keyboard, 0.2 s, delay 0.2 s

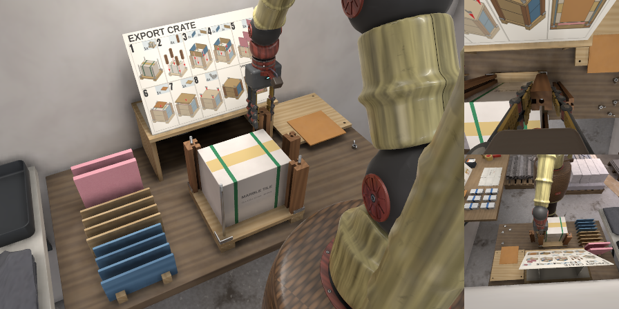R 71 680 923, -1 100 0, 90 1 43, 39. Base. Camera 917, -2 67 74, 100 3 0

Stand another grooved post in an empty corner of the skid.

> f7 z13
